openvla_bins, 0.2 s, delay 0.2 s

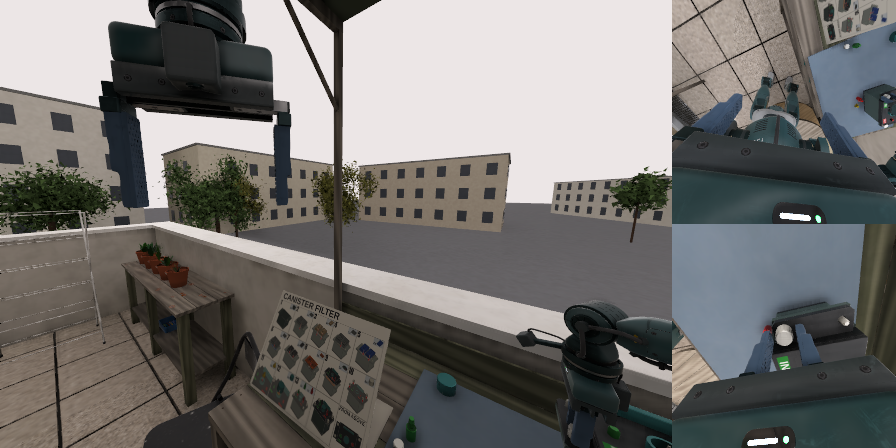R 435 370 404, 0 99 14, 62 -11 78, 32. L -113 -29 208, 0 99 14, 96 -4 29, 110. Base. Camera 607, 0 -99 -14

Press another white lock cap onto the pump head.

127 113 126 128 128 128 89 128 128 128 128 128 128 255 128 128 128
